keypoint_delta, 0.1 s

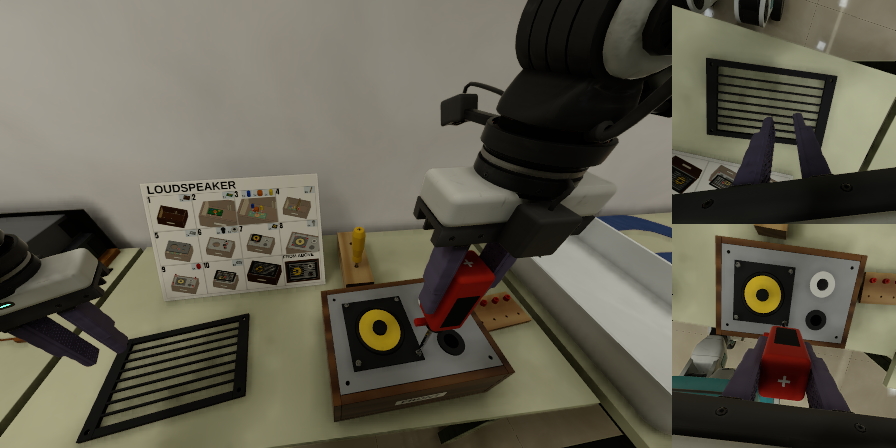R 139 246 155, 0 100 0, 99 0 12, 42. L -349 358 141, 0 100 0, -86 0 -50, 24. Base. Camera 1309, 0 64 77, 100 0 0

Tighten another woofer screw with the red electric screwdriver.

R500505500510500501490500499 L500500500 B500500500
